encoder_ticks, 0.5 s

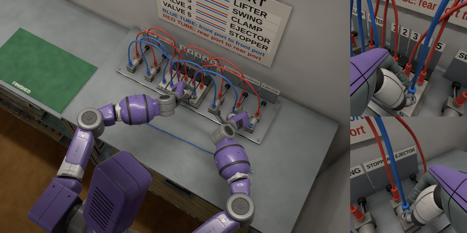R joints 123 30 -100 75 45 -52 125, 759 -116 92, 46 47 -75, 71 -70 -1, 1, tips 12 36 125, 15 59 127, 7 46 62, -10 43 56. L joints 119 25 -94 73 42 -56 126, 758 75 93, 46 -50 -74, -70 -71 4, 1, tips 13 -36 124, 16 -59 126, 7 -46 63, -10 -43 55. Torso joints 358. Base. Camera 64 -297 1482, 36 25 -90, 52 -86 -3
3443,2385,911,2896,2557,1460,3471,1,12,36,125,15,59,127,7,46,62,-10,43,56,3403,2333,984,2876,2531,1409,3479,1,13,-36,124,16,-59,126,7,-46,63,-10,-43,55,358,0,0,2048

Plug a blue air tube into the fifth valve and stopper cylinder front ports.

3416,2377,912,2877,2535,1476,3481,0,17,65,112,21,29,113,6,46,62,-10,43,56,3377,2322,983,2853,2511,1428,3485,0,17,-62,113,21,-33,114,7,-45,63,-10,-43,55,357,0,0,2048
